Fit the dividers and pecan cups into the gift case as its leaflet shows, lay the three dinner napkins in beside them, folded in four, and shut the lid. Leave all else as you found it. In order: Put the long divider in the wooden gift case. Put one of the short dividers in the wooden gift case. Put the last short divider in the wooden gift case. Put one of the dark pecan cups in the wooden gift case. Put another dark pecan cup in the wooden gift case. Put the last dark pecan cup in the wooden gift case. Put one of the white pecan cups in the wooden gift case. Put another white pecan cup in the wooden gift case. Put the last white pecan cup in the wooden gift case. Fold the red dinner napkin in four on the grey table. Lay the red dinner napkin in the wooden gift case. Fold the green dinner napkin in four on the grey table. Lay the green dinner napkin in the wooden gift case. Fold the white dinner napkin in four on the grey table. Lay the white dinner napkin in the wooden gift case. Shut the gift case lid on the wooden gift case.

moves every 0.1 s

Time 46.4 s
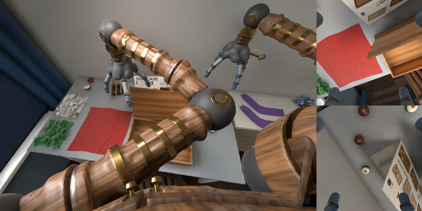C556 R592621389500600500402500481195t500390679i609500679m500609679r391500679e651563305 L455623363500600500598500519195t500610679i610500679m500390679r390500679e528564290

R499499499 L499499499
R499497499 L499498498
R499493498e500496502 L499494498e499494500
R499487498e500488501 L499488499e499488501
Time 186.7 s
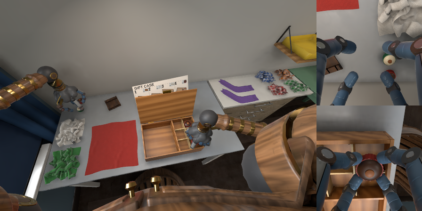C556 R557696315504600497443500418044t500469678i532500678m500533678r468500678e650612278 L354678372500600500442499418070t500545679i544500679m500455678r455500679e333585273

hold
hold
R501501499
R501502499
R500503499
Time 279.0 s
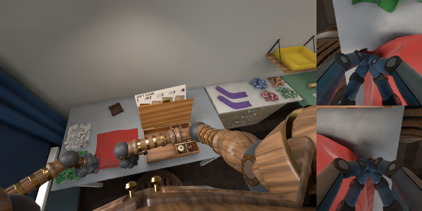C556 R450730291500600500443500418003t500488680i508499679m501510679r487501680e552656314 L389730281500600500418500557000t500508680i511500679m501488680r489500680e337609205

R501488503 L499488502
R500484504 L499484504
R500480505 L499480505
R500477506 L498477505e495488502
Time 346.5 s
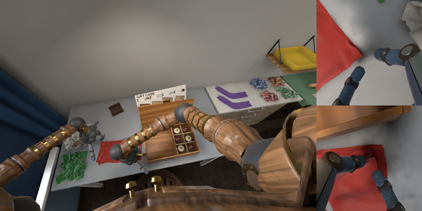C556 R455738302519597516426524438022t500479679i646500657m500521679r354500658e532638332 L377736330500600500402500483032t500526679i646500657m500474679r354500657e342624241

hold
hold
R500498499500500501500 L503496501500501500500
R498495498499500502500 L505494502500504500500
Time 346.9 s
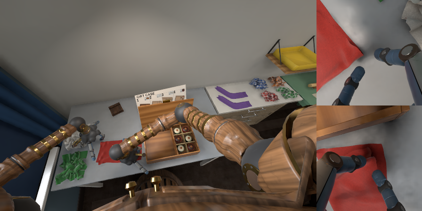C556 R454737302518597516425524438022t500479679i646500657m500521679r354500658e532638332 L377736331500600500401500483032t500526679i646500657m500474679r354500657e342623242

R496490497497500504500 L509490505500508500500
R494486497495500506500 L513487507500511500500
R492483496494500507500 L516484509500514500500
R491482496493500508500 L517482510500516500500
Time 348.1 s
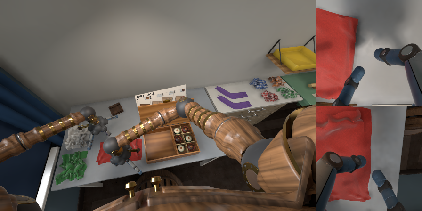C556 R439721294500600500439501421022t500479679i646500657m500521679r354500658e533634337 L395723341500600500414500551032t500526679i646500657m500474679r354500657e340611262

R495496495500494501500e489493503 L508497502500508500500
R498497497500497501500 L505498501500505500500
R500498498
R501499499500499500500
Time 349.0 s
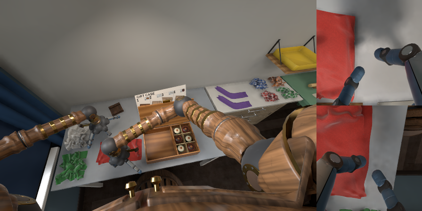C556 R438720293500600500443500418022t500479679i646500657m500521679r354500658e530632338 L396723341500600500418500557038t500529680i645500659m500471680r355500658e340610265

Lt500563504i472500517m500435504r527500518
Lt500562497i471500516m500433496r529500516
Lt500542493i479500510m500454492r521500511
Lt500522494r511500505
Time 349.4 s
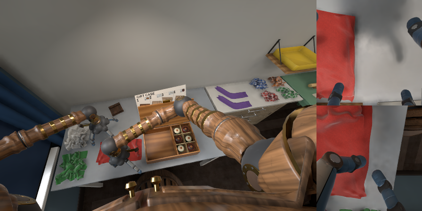C556 R438720293500600500443500418022t500479679i646500657m500521679r354500658e530632338 L396723341500600500418500557183t500602682i614500677m500398682r386500677e340610265

Lt500510497
hold
Lt500501499
Rt500493503i498500503m500507503r503500503 Lt500498500
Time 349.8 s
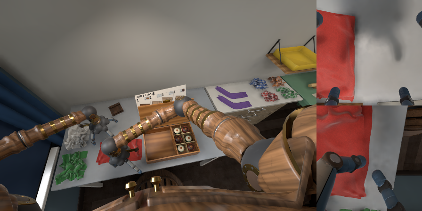C556 R438720293500600500443500418022t500479679i646500657m500521679r354500658e530632338 L396723341500600500418500557195t500611679i610500679m500391679r390500679e340610265

Rt500468509i488500510m500532508r512500510
Rt500443507i475500517m500563506r525500516
Rt500434499i469500518m500569500r529500517
Rt500450493i476500511m500558491r524500511
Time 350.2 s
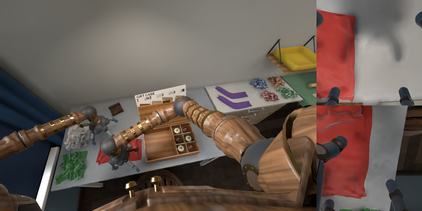C556 R438720293500600500443500418136t500422687i623500673m500577687r377500674e530632338 L396723341500600500418500557195t500610679i610500679m500391679r390500679e340610265

Rt500468492i487500506
Rt500484495i495500502
Rm500505498
hold
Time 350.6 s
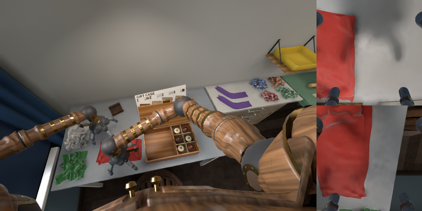C556 R438720293500600500443500418195t500389679i610500679m500609679r390500678e530632338 L396723341500600500418500557195t500610679i610500679m500391679r390500679e340610265

Rt500501500
Rt500505500i498500500m500497500r503500500 Lt500498500i498500500m500502500r502500500
Rt500510500i492500500m500491500r509500500 Lt500492500i492500500m500507500r508500500
Rt500512500i488500500m500488500r512500500 L502499499501501500500t500488500i488500500m500511500r511500500
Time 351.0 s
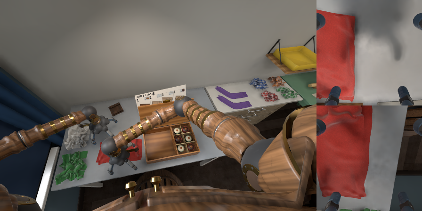C556 R438720293500600500443500418186t500397679i604500679m500603679r397500679e530632338 L396723341500600500418500557187t500604679i604500679m500396679r396500679e340610265

R500500499500501500500t500510500i489500500m500488500r512500500 L503499499t500490500i489500500m500511500r511500500
Rt500507500i489500500m500488500r512500500 L503500499t500493500i489500500m500511500r510500500
R499501498t500505500i489500500m500488500r512500500 L504500499t500495500i489500500m500511500r510500500
R498501499t500505500i489500500m500488500r512500500 L505500499t500495500i489500500m500511500r510500500
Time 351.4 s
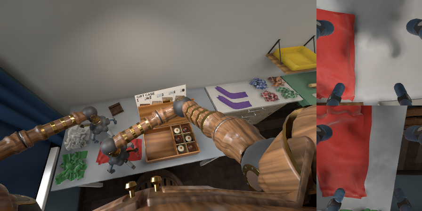C556 R437721293500600500442500418160t500408679i589500679m500587679r413500679e529632337 L397723341500600500418500558162t500593679i589500679m500411679r410500679e340610265

R498501499500501500500t500506500i489500500m500488500r512500500 L506500499500501500500t500494500i489500500m500511500r510500500
R498502499t500507500i489500500m500488500r512500500 L506501498t500493500i489500500m500511500r510500500
R498503498500501500500t500508500i489500500m500488500r512500500 L506501498500501500500t500492500i489500500m500511500r510500500
R497502498t500509500i489500500m500488500r512500500 L507501498500501500500t500491500i489500500m500511500r511500500
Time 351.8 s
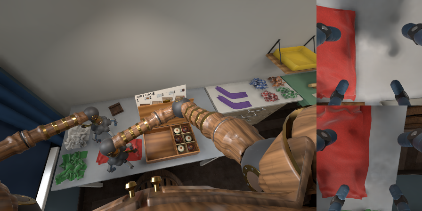C556 R436722293501600500441500419136t500417679i575500679m500572679r428500679e528633336 L400724341500600500419500559139t500584679i575500679m500425679r422500679e341611265

R497502498500501501500t500510500i488500500m500488500r512500500 L508501498500501500500t500491500i489500500m500511500r511500500
R497502499t500510500i488500500m500488500r512500500 L508501498500501500500t500491500i488500500m500512500r511500500
R497502499500501500500t500509500i488500500m500488500r512500500 L507500499500501500500t500491500i488500500m500512500r512500500
R496502498500501500500t500510500i488500500m500488500r512500500 L507500499500501500500t500491500i488500500m500512500r512500500
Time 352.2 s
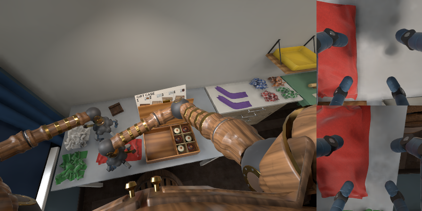C556 R433723292500600500440500420109t500429679i561500679m500558679r442500679e526633335 L403724340500600500420500560113t500572679i561500679m500439679r436500679e342612267

R497503498500501500500t500512500i488500500m500488500r512500500 L507501498500501500500t500489500i488500500m500513500r513500500
R497502498500501500500t500512500i487500500m500488500r512500500 L507501498500501500500t500488499i487500499m500513499r513500499
R497502499t500512500i487500500m500488500r512500500 L507501499500501500500t500488499i487500499m500513499r513500499
R497502499500501501500t500513500i488500500m500495500r505500500 L507501498500501500500t500488500i488500500m500511500r513500500
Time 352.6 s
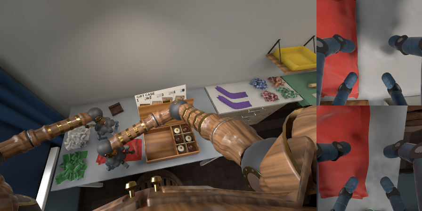C556 R432724292501600500439500421082t500443679i547500679m500545679r455500679e525634334 L405725340500600500421500561086t500559679i547500679m500453679r450500679e343613268

R497502498t500513500i494500500m500495500r505500500 L507502498501501500500t500489500i495500500m500505500r510500500
R498503498500501500500t500513500i496500500 L508502498501501500500t500488500i496500500m500504500r505500500
R498503499500502500500t500503498i494500498m500493498r507500498 L508501498500501500500i499500500m500501500r501500500
R497503499t500502500i499500500m500499500r501500500 L507501498t500498499i493500498m500507498r506500498
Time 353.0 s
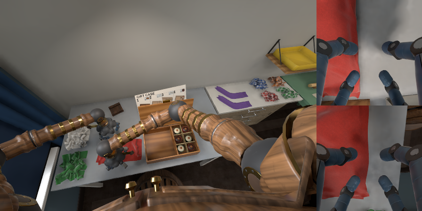C556 R430726292500600500437500422061t500457678i538500678m500538678r462500678e524635333 L408726340500600500422500562065t500544679i541500679m500459679r459500679e344614268

R497503499t500502500 L507502498500501500500t500499500i499500500m500501500r501500500
R498503498501501500500 L507502498500502500500i499500500m500501500r501500500
R498502498i501500500 L506502498t500494499i494500498m500506498r506500498
R498503499500501500500 L506502498500501500500t500499500i501500500m500499500r499500500
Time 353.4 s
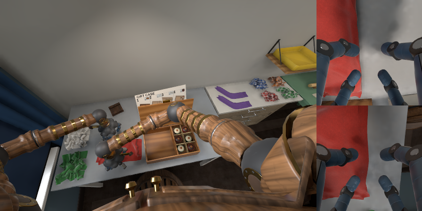C556 R428728291501600500436500423060t500460679i540500679m500540679r460500679e522635331 L411728339501600500423500564057t500541678i536500677m500464677r464500677e345615269

R498503500 L506502499i501500500m501500500r500500501
R499503499 L506503499t500496499i496500499m500504499r505500499
R499503499 L506503498t500501501i502500501m500498501r499500501
R498504499 L506503498t500497499i496500499m500503499r503500498
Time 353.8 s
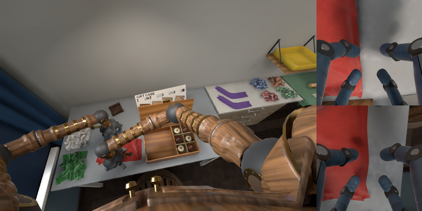C556 R427730291501600500436500423060t500460679i540500679m500540679r460500679e521636330 L413729339501600500423500564057t500540678i536500678m500464678r464500678e346617270

R498504500 L506503498t500500501i504500501m500495501r495500501
R499503499 L506503498
R499503499 L505504498
R499504500 L505504498i502500501
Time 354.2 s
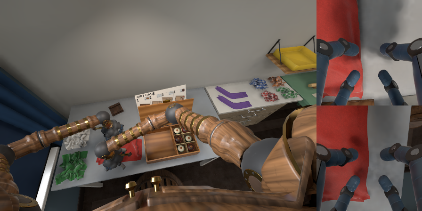C556 R426731291501600500436500423060t500460679i540500679m500540679r460500679e520637330 L415731338501600500423501564059t500540679i539500678m500461678r461500679e347618271

R499504500 L505503498
R499504499 L505503498
R499504499 L505504498
R499504499 L506504498
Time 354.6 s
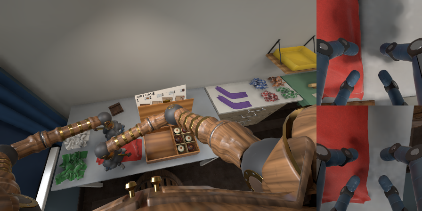C556 R425734292501600500436500423060t500460679i540500679m500540679r460500679e519637329 L417734338501600500423500564060t500540679i540500679m500460678r461500679e348620271

R499504500 L506504498
R500504500 L505504498
R500504499 L505504498
R499504499 L505504498
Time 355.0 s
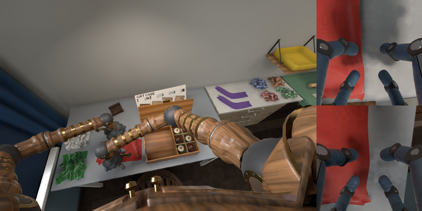C556 R424736292501600500436500423060t500460679i540500679m500540679r460500679e518638327 L419736337501600500423501564060t500540679i540500679m500460678r461500679e350621272

R499503500 L504503498
R500502500 L503502499
R501501499 L503502499
R501501499 L503501499
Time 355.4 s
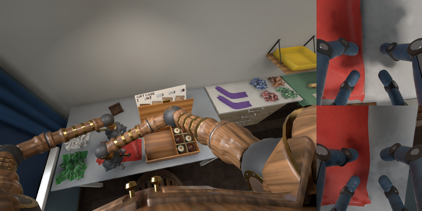C556 R424737292501600500436500423060t500460679i540500679m500540679r460500679e517638327 L419737337501600500423500564060t500540679i540500679m500460678r461500679e351622272

R500501500
L502500499
hold
hold
hold
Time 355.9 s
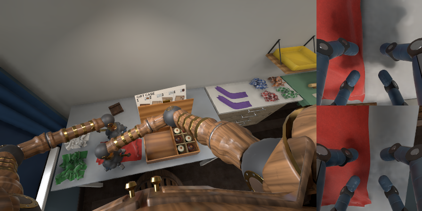C556 R424737292501600500436500423060t500460679i540500679m500540679r460500679e517638327 L420737337501600500423500564060t500540679i540500679m500460678r461500679e351623272

R502501499 L501500499
R501502499 L501502499
R501505499 L501505499
R501508499 L501507500
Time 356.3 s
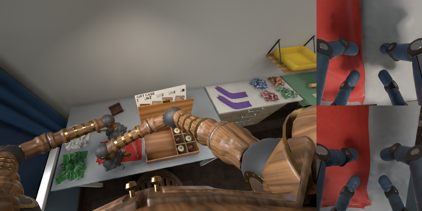C556 R424739292501600500436500423060t500460679i540500679m500540679r460500679e517639326 L420739337501600500423501564060t500540679i540500679m500460678r461500679e351623272

R501510499e498500498 L501509500
R501510499e497500498 L501510499
R502509499 L501510499
R501508499 L501508499
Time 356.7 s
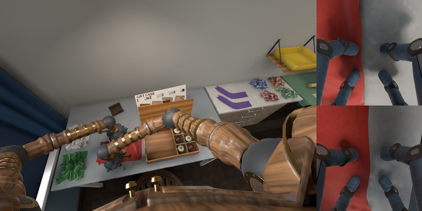C556 R424744292501600500436500423060t500460679i540500679m500540679r460500679e516639325 L420744337501600500423501564060t500540679i540500679m500460678r461500679e353626272

R501506499 L501505499
R501503500 L501503499
hold
R502502499
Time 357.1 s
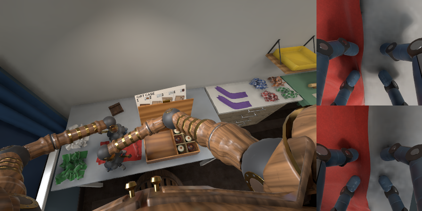C556 R423745292500600500436500423060t500460679i540500679m500540679r461500678e516640324 L420745337501600500423500564060t500540679i539500679m500460678r461500679e353626273

hold
hold
R501501500t500505500i494500500m500494500r505500500 L501500498t500494500i495500500m500504500r505500500
R501501501t500511500i489500500m500488500r510500500 Lt500489500i489500500m500510500r511500500
R502501502t500511500i488500500m500487500r511500500 L502500497t500488500i489500500m500511500r512500500
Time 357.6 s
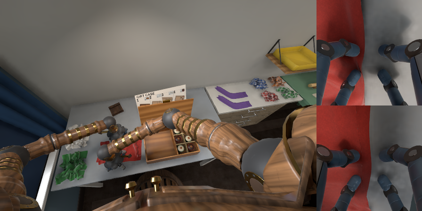C556 R423745292500600500436500423050t500465679i535500679m500535679r465500679e516640324 L420745337500600500423500564050t500534679i535500679m500464679r465500679e353626272

R502501502t500512500i487500500m500487500r511500500 L502500497t500488500i488500500m500511500r512500500
R501501501t500512500i487500500m500487500r512500500 L501500497t500488500i488500500m500512500r512500500
R501501501t500512500i487500500m500488500r512500500 L501500497t500489500i488500500m500512500r513500500
R501502500t500498499i493500499m500493499r511500499 L501501498t500494500i492500500m500513500r506500500
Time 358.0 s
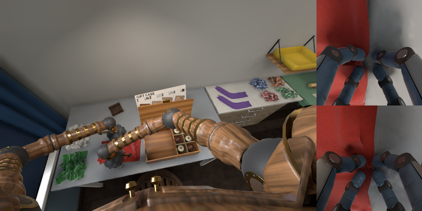C556 R423745294500600500436501423020t500479680i520500680m500519680r477500680e516640325 L420745335501600500423501564023t500518679i522500680m501475680r480500680e353626272

R502502500t500495499i495500499m500495499r507500499 L500501498t500497500i493500499m499501499r506500499
R502502500t500506498i494500497m500494497r506500497 Lt500497499i494500498m499505497r505500498
R502502500t500515496i487500493m500487493r512500493 L501501498t500493497i490500495m500509495r510500495
R502501500t500518492i481500488m500482488r518500488 Lt500500499i499500500m500505500r501500500
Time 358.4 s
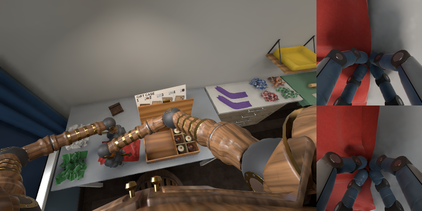C556 R423745295500600500436500423008t500484677i512500677m500511677r485500677e516640325 L420745334501600500423501564011t500513678i515500678m500482678r487500677e353626271

R502500500t500513494m500484490r516500490 L501500498t500502501m500503501
R501500500 L500500497i500499501m500503501r497500502
R501500501t500509495 L501500497
R501500502 L501501497r498499501
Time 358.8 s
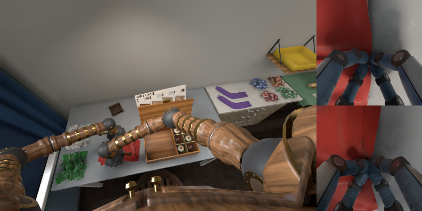C556 R423745295501600500436500423002t500488676i509499675m499510676r487500676e516639325 L420745334501600500423501564011t500515679i516501679m499485679r486501679e352626270

R501500502 L501501496m501502500
R500500502 Li499498500m502502500
L501501496r499498500
Lr499497500
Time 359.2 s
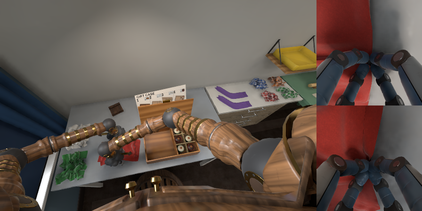C556 R423745296501600500436500423002t500488676i509500675m499509675r488500675e516639325 L420745333501600500423501564009t500515679i515501679m499486679r485501679e352626270

R501500500 L500501498
Li499497499m503500499r500497500
L500501498500500501500
Lr501497500
hold
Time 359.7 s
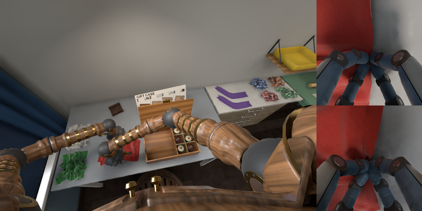C556 R423745296501600500436500423002t500488676i509500675m499509675r488500675e516639325 L420745333500600500423500564010t500515679i515500679m500485679r485500679e352626270

L501501499i498498499
Lm503502499r501498500
R501499500 L501499499
R501497500 L501498499
R501494499 L501495499
R502491499 L501492498
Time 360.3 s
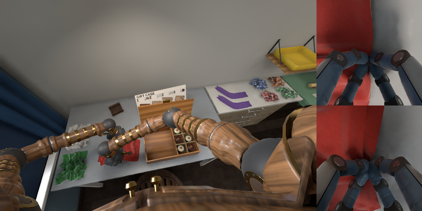C556 R423744296500600500436500423002t500488676i509499675m499509675r488500675e517639326 L420744332500600500423500564011t500515679i515499679m501485679r485499679e352626270

R502489499 L501489499
R501489499 L501488499r500501500
R501488499 L500488499i497500499r500502500
R501488500 L500488499m501502500
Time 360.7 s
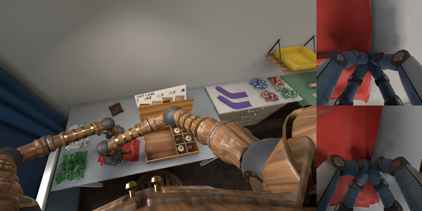C556 R423739296500600500436500423002t500488676i509499675m499509675r488500675e518638327 L420739332500600500423500564010t500515679i515499679m501485679r485499679e350624269

R501489500e499494506 L501488499m500502500
R501490499 L502490500i498500499
R501493499 L502493500m500502499
R501495499 L501495499
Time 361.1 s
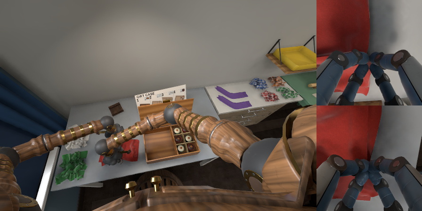C556 R423735296500600500436500423002t500488676i509499675m499509675r488500675e518636329 L420735332500600500423500564010t500515679i514500679m500486679r485500679e349622269

hold
hold
hold
R501497499 L501497499
R501494499 L501494499i500499500
